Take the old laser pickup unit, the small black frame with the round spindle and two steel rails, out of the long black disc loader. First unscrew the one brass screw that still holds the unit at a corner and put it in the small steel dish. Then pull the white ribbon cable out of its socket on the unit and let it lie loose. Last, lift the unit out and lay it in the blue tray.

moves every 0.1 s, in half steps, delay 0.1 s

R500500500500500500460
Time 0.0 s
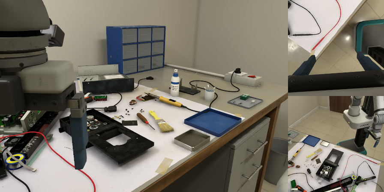C520 R465544313500600500600500498110e534425299

R503498509500500500460
R508498522500498500460
R516496548500494500460
R525494574500492500460
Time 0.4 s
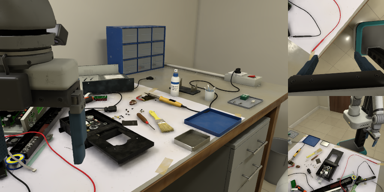C520 R467544316500600500600500499091e534424300

R532494593500490500465
R535494600500488500500
R533494601500488500500
R534492603502488499500
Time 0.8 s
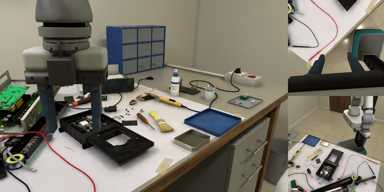C520 R474542336500600499600500507055e538424308

R534492603502488499500
R534494603502490499500
R534494603500490500500
R536492602500488500500
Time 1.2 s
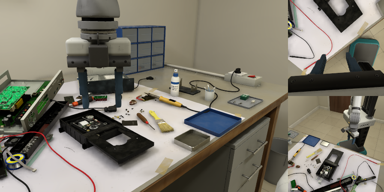C520 R481541358500600500599500515052e542424318

R534492603502488499500
R535494600502488499500
R533494601502488499500
R534492603500490500500
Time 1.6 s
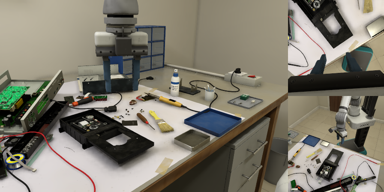C520 R489540380500600500597500524052e545427329

R534494603500490500500
R536494602502488499500
R535494600502488499500
R533492601500488500500
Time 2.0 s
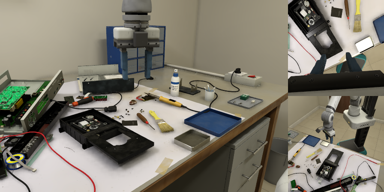C520 R496538402500600500594500533052e548433340

R533494601500490500500
R531494595503490501500
R526494576503492501500
R517496551502494499500
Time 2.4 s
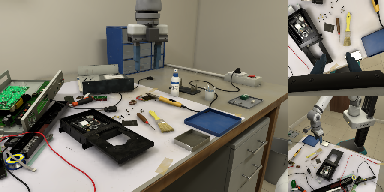C520 R503537423500600500592500540052e550441351

R510498528
hold
hold
hold
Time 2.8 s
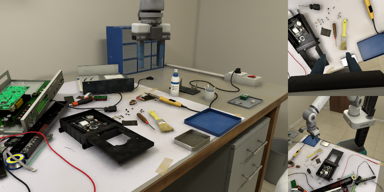C520 R505536429500600500591500542052e551444355

hold
R500504500
R500514500e500516500
R500528500e500530500
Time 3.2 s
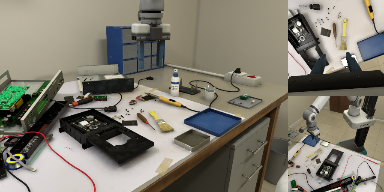C520 R505537429500600500591500542052e551444355

R500540500e500540500
R500550500e499544503
R500550500e499546503
R500544500e500542500
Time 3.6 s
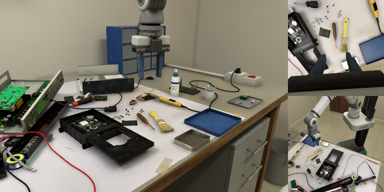C520 R505547429500600500591500542052e551452356

R500538500e500540500
R500538500e500540500
R500538500e500540500
R499540498e500540500
